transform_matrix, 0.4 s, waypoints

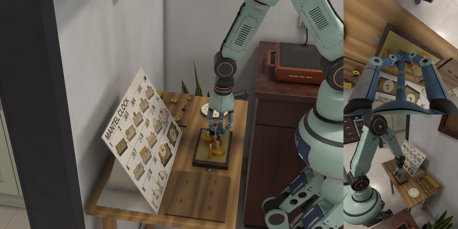R 347 -31 870, 1 0 -100, 25 97 0, 8, tips 0 -10 146, 10 9 147, -11 7 147. Base. Camera 597 1303 1816, -5 -83 -55, -100 6 0
matrix: -0.969 0.246 0.007 0.347 0.246 0.969 0.001 -0.031 -0.006 0.002 -1.000 0.870; gripper: 0.008; thumb: 0.000 -0.010 0.146; index: 0.010 0.009 0.147; middle: -0.011 0.007 0.147
base: 0.000 0.000 0.000

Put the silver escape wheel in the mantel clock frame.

matrix: -0.969 0.246 0.006 0.347 0.246 0.969 0.000 -0.031 -0.006 0.002 -1.000 0.888; gripper: 0.016; thumb: 0.000 -0.014 0.146; index: 0.013 0.011 0.147; middle: -0.014 0.009 0.147
